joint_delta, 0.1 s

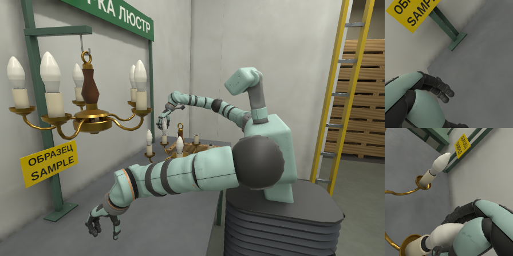R joints 103 71 -71 79 138 -78 -4, 623 -219 215, 0 -1 -100, 55 83 -1, 28, tips 12 19 104, 21 60 105, 6 60 105. L joints 46 114 -50 108 104 -37 30, 498 482 86, 0 -1 -100, -100 0 0, 45, tips 12 -10 104, 20 -68 105, 6 -68 105. Torso joints 153. Base. Camera 162 852 498, 25 -94 -24, -97 -26 2

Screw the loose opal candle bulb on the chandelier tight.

R558539421616304594838485t502518495i499490498m499491497 L500498500499499499500501t500499500i500500500m500500500 B500500500
